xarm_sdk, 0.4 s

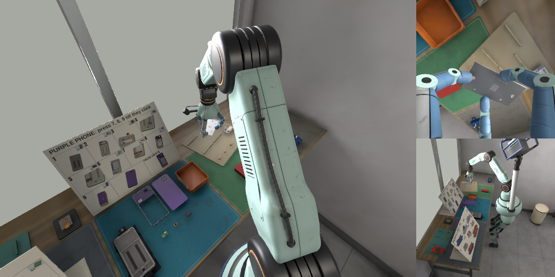R 475 -270 161, -1 -2 -100, 47 -88 1, 52, tips 0 -33 136, 31 15 136, -31 16 137. Base. Camera 29 155 745, 50 -47 -72, -69 -73 0
arm.set_servo_cartesian([474.6, -270.2, 160.7, 179.6, 1.1, 28.2])
arm.set_gripper_position(314)
arm.move_thumb(0.0, -32.9, 135.8)
arm.move_index(31.1, 15.5, 136.2)
arm.move_middle(-31.1, 16.0, 136.5)
base.move(0.0, 0.0, 0.0)

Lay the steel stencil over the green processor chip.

arm.set_servo_cartesian([470.5, -270.5, 175.0, 179.7, 1.5, 28.2])
arm.set_gripper_position(223)
arm.move_thumb(0.0, -30.8, 135.0)
arm.move_index(25.1, 14.4, 134.2)
arm.move_middle(-25.1, 14.1, 134.5)
base.move(0.6, 0.0, 0.0)
